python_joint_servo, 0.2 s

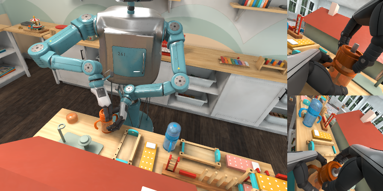R joints 77 36 -83 116 -137 68 -126, 482 -63 899, 1 0 -100, 87 50 1, 53, tips 16 11 124, 21 79 125, 4 80 125. L joints 60 16 -106 100 153 75 -3, 484 -65 830, 50 -76 -41, -84 -55 0, 52, tips 15 -11 124, 21 -78 125, 4 -79 125. Torso joints 282. Base. Camera 991 107 1440, -78 0 -63, -5 100 7
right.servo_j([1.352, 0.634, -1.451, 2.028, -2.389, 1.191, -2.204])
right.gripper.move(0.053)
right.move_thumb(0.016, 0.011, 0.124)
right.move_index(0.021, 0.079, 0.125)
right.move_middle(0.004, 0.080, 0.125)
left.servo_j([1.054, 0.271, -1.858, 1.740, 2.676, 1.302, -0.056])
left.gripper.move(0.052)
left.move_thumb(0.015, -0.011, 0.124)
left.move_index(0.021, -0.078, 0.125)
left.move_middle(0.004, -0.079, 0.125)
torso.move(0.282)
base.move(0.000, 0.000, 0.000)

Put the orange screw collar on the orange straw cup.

right.servo_j([1.339, 0.611, -1.446, 2.039, -2.443, 1.266, -2.095])
right.gripper.move(0.039)
right.move_thumb(0.017, 0.025, 0.123)
right.move_index(0.020, 0.070, 0.124)
right.move_middle(0.004, 0.074, 0.124)
left.servo_j([1.054, 0.271, -1.858, 1.740, 2.675, 1.301, -0.055])
left.gripper.move(0.038)
left.move_thumb(0.017, -0.042, 0.118)
left.move_index(0.020, -0.059, 0.122)
left.move_middle(0.004, -0.067, 0.122)
